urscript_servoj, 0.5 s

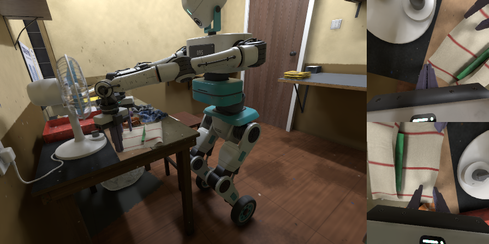R joints 75 22 -78 71 76 -92 -19, 545 -126 773, -2 1 -100, 92 -38 -2, 34. L joints 84 -15 -119 10 117 -80 -40, 620 40 763, 0 0 -100, -90 -43 0, 2. Torso joints 281. Base. Camera 714 744 1134, -47 -79 -38, -84 53 -6
servoj([1.3022, 0.3801, -1.3625, 1.2458, 1.3227, -1.6001, -0.3389]) # right
rq_move(187) # right
servoj([1.4705, -0.2594, -2.0820, 0.1750, 2.0392, -1.3960, -0.7063]) # left
rq_move(252) # left
set_torso([0.281])
set_base([0.000, 0.000, 0.0000])

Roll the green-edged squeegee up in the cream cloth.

servoj([1.2947, 0.3780, -1.3653, 1.2402, 1.3182, -1.5920, -0.3416]) # right
servoj([1.4649, -0.2657, -2.0824, 0.1595, 2.0388, -1.3979, -0.7132]) # left
rq_move(250) # left
